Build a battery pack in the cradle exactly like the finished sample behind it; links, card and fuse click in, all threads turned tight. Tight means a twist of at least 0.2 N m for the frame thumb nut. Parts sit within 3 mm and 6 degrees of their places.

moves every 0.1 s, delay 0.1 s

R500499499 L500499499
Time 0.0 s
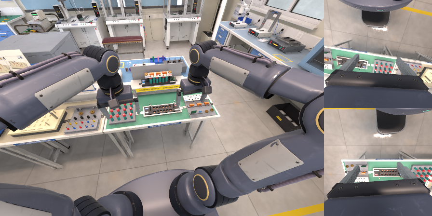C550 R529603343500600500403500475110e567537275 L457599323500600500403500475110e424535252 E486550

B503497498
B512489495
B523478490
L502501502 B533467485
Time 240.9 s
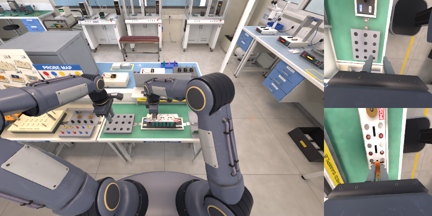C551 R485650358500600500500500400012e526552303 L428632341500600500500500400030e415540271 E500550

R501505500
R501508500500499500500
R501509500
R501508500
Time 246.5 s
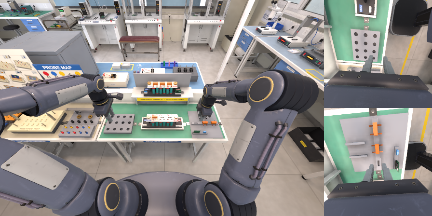C551 R561658359500600500501500400025e564548299 L428632341500600500500500400030e414540271 E500550

R524523499
R509515499
R503506499
hold
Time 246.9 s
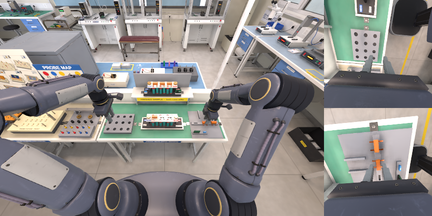C551 R570666359500600500501500400025e569552303 L428632341500600500500500400030e414540270 E500550

hold
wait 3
R499499499
hold
R499499499
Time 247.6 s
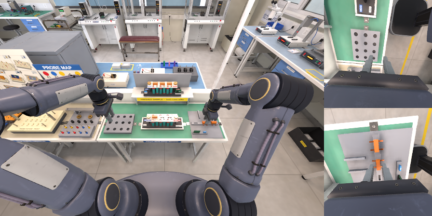C551 R569666359500600500501500400025e568552303 L428632341500600500500500400030e414540271 E500550

hold
hold
R500504499
R499509499
R499512498
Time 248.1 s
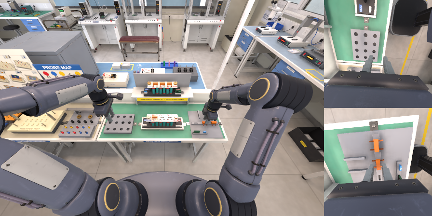C551 R569667359500600500501500400025e568552303 L428632341500600500500500400030e414540271 E500550

R500510499
R500507499
hold
hold
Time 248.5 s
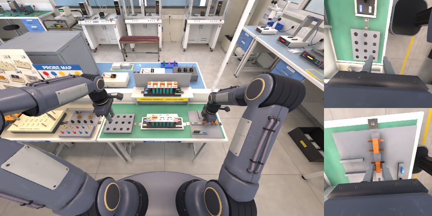C551 R569671359500600500501500400025e568554306 L428632341500600500500500400030e414540271 E500550

R500499499500501500475
hold
hold
hold
hold
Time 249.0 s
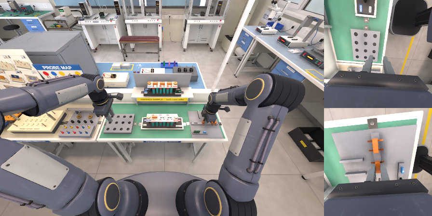C551 R569671359500600500500500400012e568554306 L428632341500600500500500400030e414540271 E500550

hold
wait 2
R500491499
R497483499
R485477499
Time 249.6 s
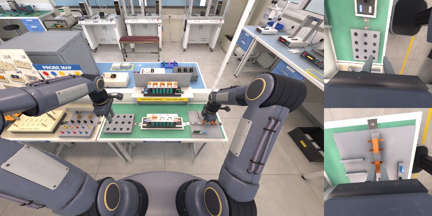C551 R569669358500600500500500400012e568554305 L428632341500600500500500400030e414540270 E500550

R471475499
R458474499e479487491
R450475499e476489492
R446477499e476491493
